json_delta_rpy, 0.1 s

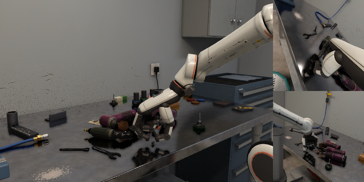R 217 -362 11, 0 0 -100, 81 -58 0, 5, tips 25 48 155, 25 86 157, 9 62 105, -14 57 94, -30 55 85. Camera 586 364 347, -38 -90 -19, -92 39 1

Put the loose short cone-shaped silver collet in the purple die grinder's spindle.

{"arm": {"position": {"x": 0.4, "y": 0.4, "z": -4.1}}}
